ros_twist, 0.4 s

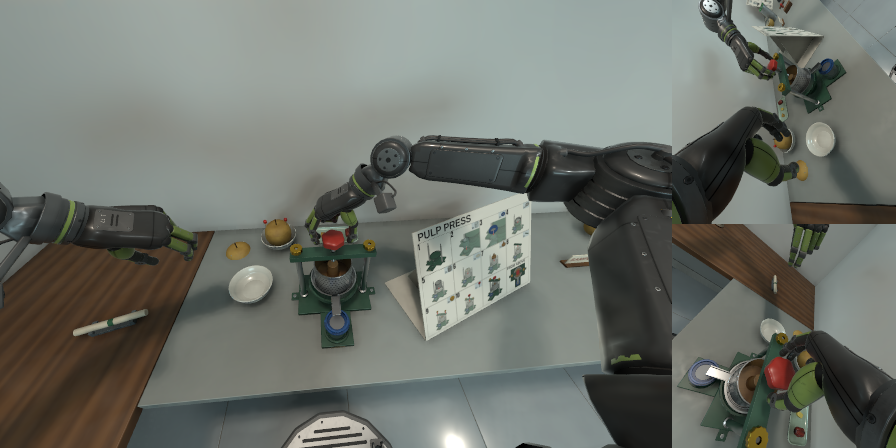R 461 -30 249, -1 0 -100, 15 99 -1, 61, tips 15 9 125, 24 85 125, 6 85 126, -10 40 66, -21 39 60. L 399 284 292, 33 9 -94, -26 97 0, 42, tips 16 -18 124, 24 -75 125, 7 -75 125, -10 -40 66, -22 -39 60. Base. Camera 105 -6 624, 73 -6 -68, -8 -100 0

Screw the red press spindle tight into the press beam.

right_twist: {linear: {x: 0.001, y: 0.000, z: 0.000}, angular: {x: 0.00, y: 0.00, z: 1.87}}
right_gripper: {position: 0.061}
right_thumb: {thumb_x: 0.000, thumb_y: 0.000, thumb_z: 0.000}
right_index: {index_x: 0.000, index_y: 0.000, index_z: 0.000}
right_middle: {middle_x: 0.000, middle_y: 0.000, middle_z: 0.000}
right_ring: {ring_x: 0.000, ring_y: 0.000, ring_z: 0.000}
right_little: {little_x: 0.000, little_y: 0.000, little_z: 0.000}
left_twist: {linear: {x: 0.000, y: -0.001, z: 0.000}, angular: {x: 0.00, y: 0.00, z: 0.00}}
left_gripper: {position: 0.042}
left_thumb: {thumb_x: 0.000, thumb_y: 0.000, thumb_z: 0.000}
left_index: {index_x: 0.000, index_y: 0.000, index_z: 0.000}
left_middle: {middle_x: 0.000, middle_y: 0.000, middle_z: 0.000}
left_ring: {ring_x: 0.000, ring_y: 0.000, ring_z: 0.000}
left_little: {little_x: 0.000, little_y: 0.000, little_z: 0.000}
cmd_vel: {linear: {x: 0.000, y: 0.000}, angular: {z: 0.000}}
